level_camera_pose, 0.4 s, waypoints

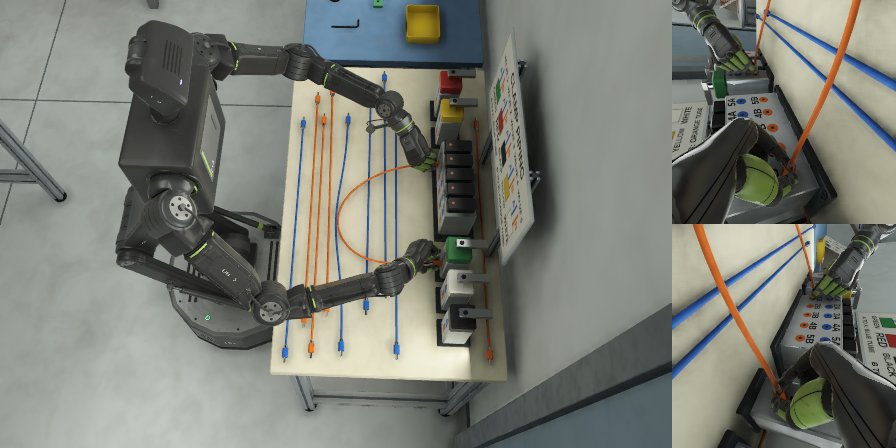R 249 1553 595, 73 68 -5, 6 0 100, 1, tips 16 36 124, 17 58 125, 7 46 62, -10 43 55, -22 42 51. L 262 1552 904, 73 68 0, 1 -1 100, 1, tips 17 -35 124, 17 -57 125, 6 -45 62, -10 -44 56, -22 -42 51. Base. Camera 1607, -1 91 42, 100 1 0
R562888399573568495506500600001t500500500i500500500m500500500r500500500l500500500 L565888476573568500501499600001t500500500i500500500m500500500r500500500l500500500 B500500500

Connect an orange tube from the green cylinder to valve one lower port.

R562888399573568495507500600000t503530486i505470484m500499501r501500500l501499501 L565888476574567500500499600001t502469485i505531483
